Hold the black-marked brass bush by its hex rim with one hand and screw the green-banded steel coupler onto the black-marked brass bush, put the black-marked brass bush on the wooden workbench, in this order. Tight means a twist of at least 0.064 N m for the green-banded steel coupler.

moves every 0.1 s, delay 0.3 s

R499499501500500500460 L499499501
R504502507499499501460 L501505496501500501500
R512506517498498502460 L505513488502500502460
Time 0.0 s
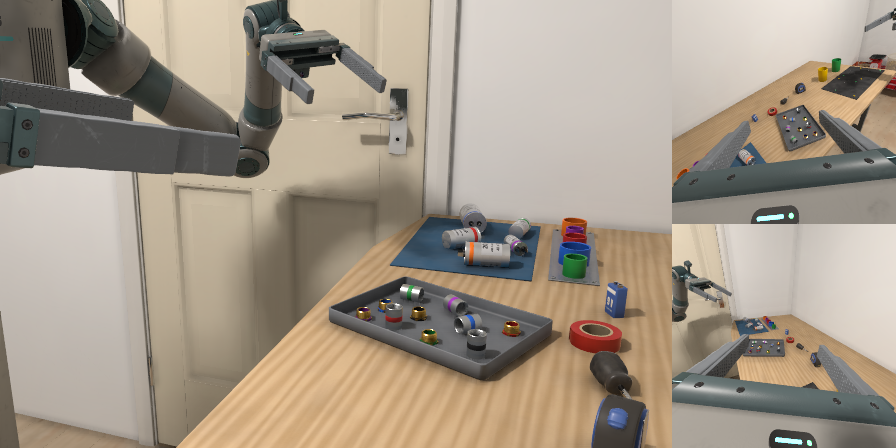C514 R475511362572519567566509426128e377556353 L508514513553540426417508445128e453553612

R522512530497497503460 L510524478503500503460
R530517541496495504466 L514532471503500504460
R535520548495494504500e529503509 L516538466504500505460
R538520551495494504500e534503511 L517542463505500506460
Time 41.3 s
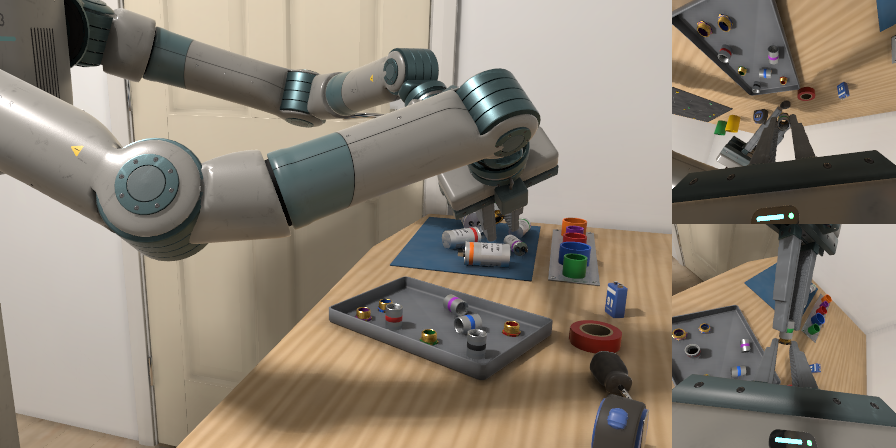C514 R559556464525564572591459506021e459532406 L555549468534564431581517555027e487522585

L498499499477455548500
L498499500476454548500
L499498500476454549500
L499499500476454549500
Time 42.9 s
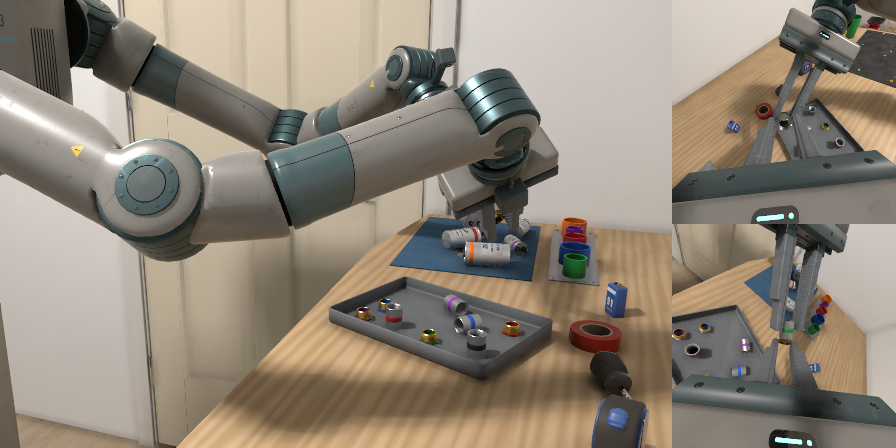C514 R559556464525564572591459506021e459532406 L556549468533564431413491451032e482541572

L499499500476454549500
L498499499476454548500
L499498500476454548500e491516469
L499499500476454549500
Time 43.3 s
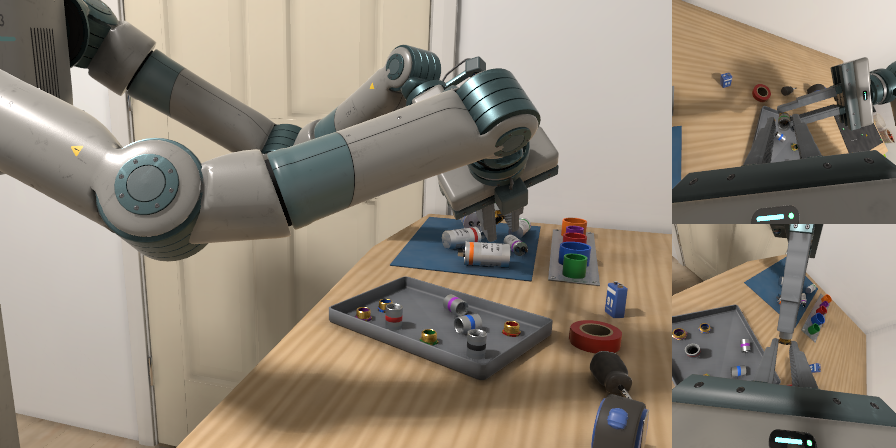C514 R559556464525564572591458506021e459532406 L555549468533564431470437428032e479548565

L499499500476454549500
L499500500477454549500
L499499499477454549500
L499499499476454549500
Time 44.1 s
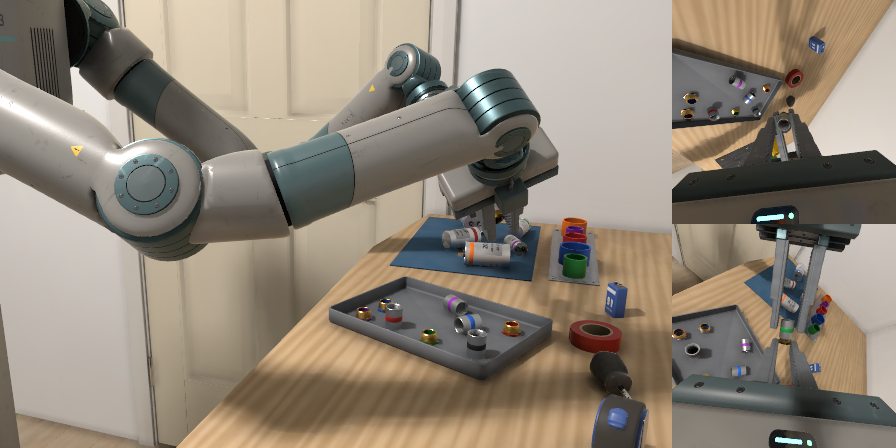C514 R559556464525564572591459506021e459532406 L555549468533564430592462509032e472557544

L499499500494486515487
L499499501506510489500
L500499501515528469500
L499499501521541456500
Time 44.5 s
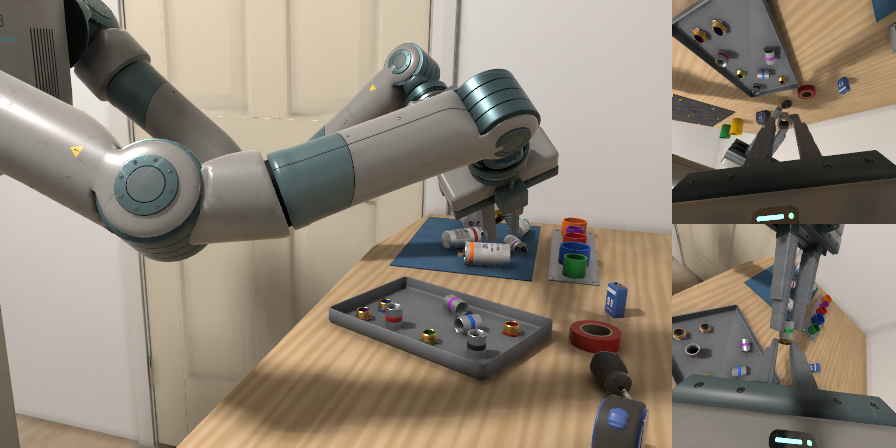C514 R559556464525564572591458506021e459532406 L555549468533564431583515553032e468559531

L499499501524545452500
L499498500524546451496e512491537
L499498500524546451500
L499499500524546451500
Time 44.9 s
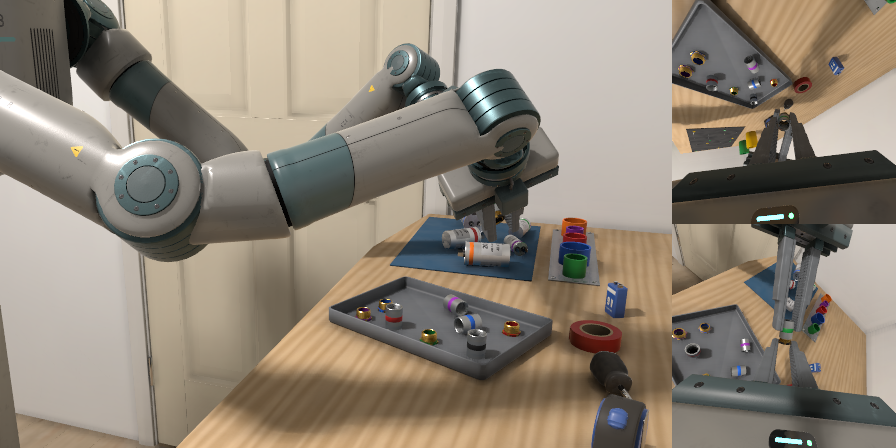C514 R559556464525564572591459506021e459532406 L555549468533564431594478525022e470558537

L498499500524546451500
L498499501524546451500
L498499501524545451500
L499499500524546451500e509485525
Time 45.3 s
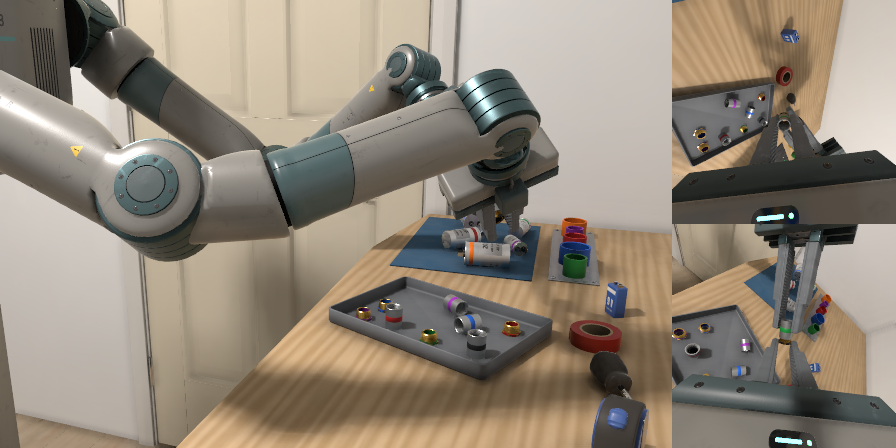C514 R559556464525564572591458506021e459532406 L556549467533564431563430466022e474555550

L499499500524546451500
L499499500524546451500
L499499500524545451500
L498499500524545451500
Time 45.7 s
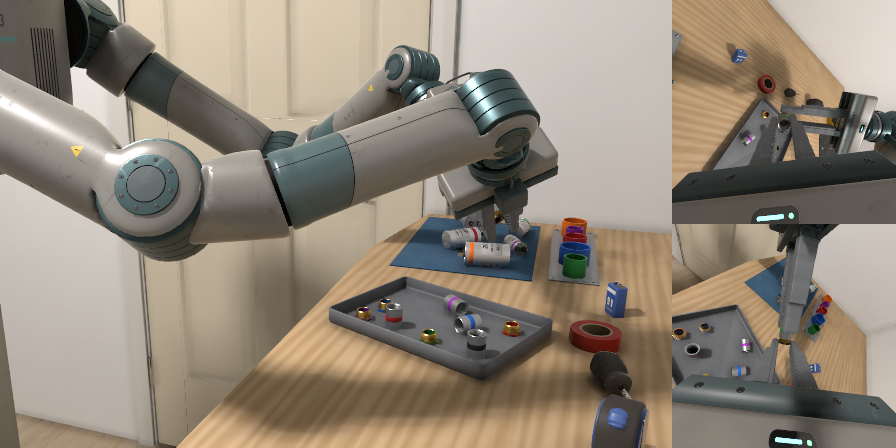C514 R559556464525565572591458506021e459532406 L556549468533564431490430430022e477550561

L498499500524546452500
L498499500524546452500
L499499500524546452500
L499499500524546451500
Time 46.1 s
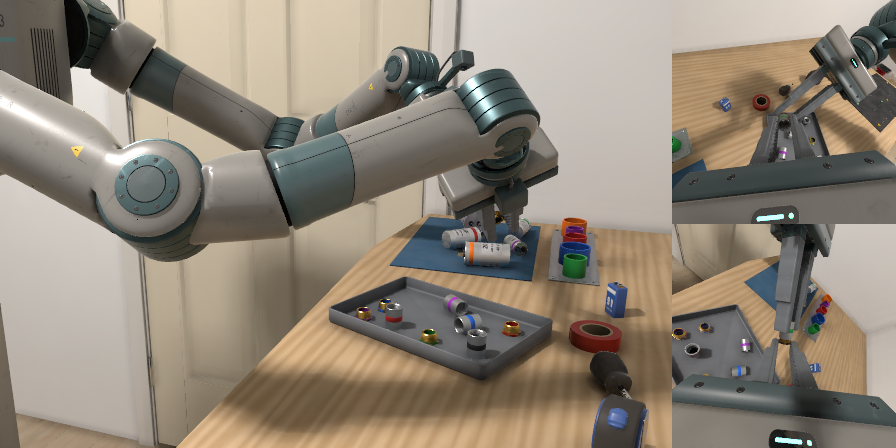C514 R559556464525565572591458506021e459532406 L556549467534564431424475440022e480545569

L499499500525546451500
L498499500525546451500e506483509
L498499500525546451500
L499499500525546452500
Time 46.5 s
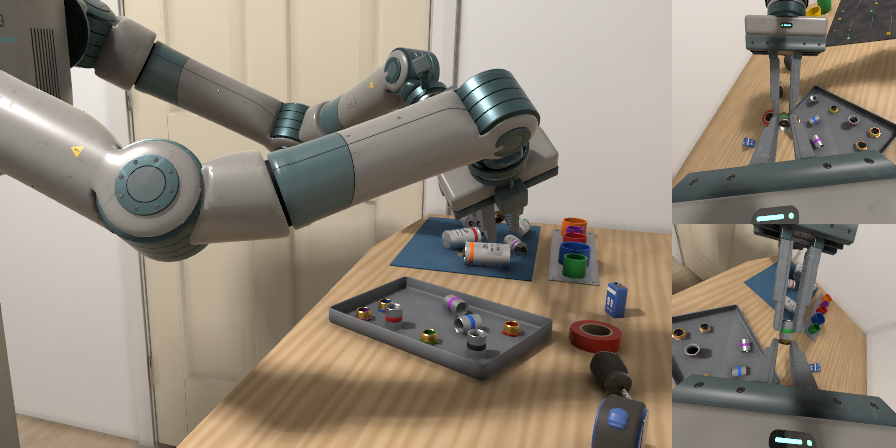C514 R559556464525565572591459506021e459532406 L556549467534564431408537489022e482538575

L499499500525546452500
L499499500525546452500
L499499500524546451500
L499499500524546451500
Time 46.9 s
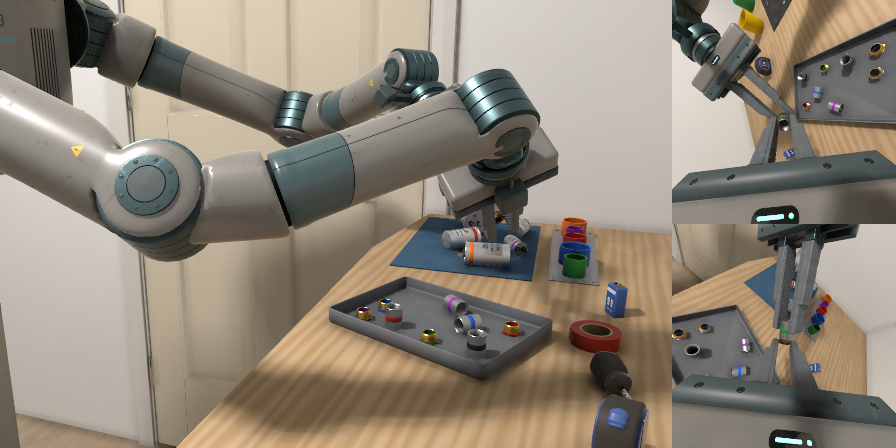C514 R559556464525564572591459505021e459532406 L556549467534564431453575546022e484532579

L499498500525546451500
L499498500525546451500
L499498500523543454500
L499499500516531467500
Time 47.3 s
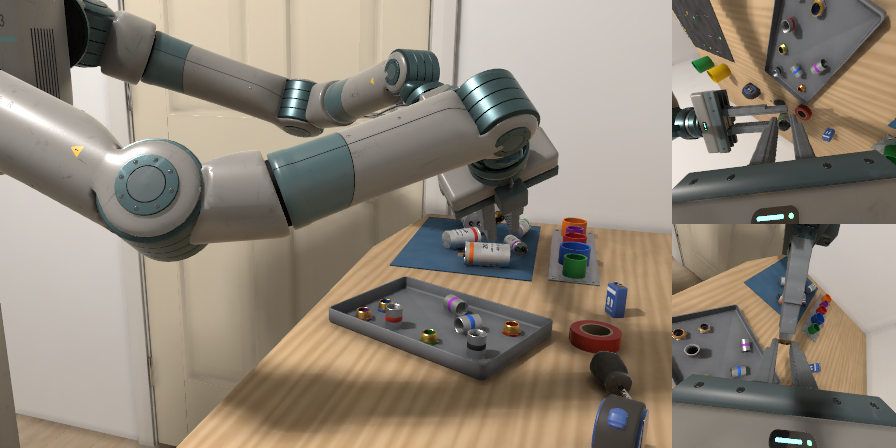C514 R559556464525565572591459505021e459532406 L556550467533564430529563572022e486526583

hold
L498499500503505494500
hold
hold
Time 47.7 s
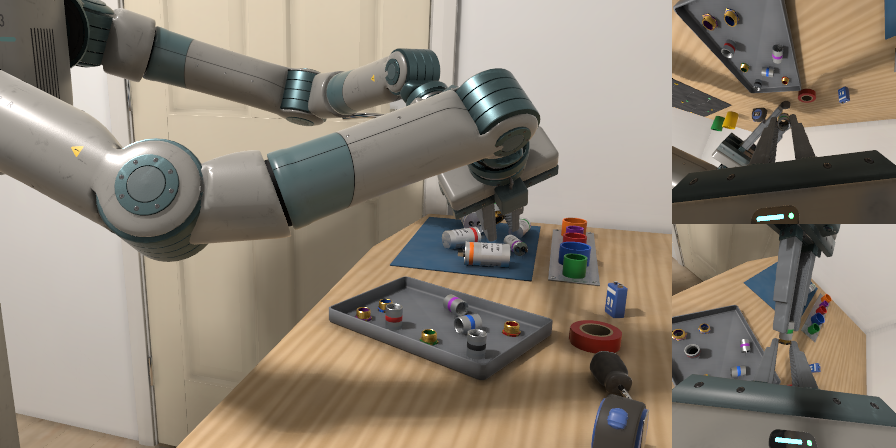C514 R559556464525564572591459505021e459532406 L556550467533564431580520557022e487521584

hold
L499498500492485516510
L499499500484470532500
L499499499478459545500
